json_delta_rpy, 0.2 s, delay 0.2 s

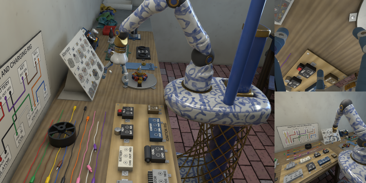R 481 -62 121, 7 2 -100, -99 -15 -7, 137, tips 0 -76 147, 67 39 147, -66 38 147. Base. Camera 412 1113 743, -3 -86 -52, -100 0 5

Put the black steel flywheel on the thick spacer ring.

{"arm": {"position": {"x": 32.0, "y": 45.4, "z": -2.7}, "rotation": {"roll": -0.1, "pitch": -1.9, "yaw": 4.7}, "grip": 1.00, "thumb": {"thumb_x": 0.0, "thumb_y": -1.3, "thumb_z": 0.2}}}
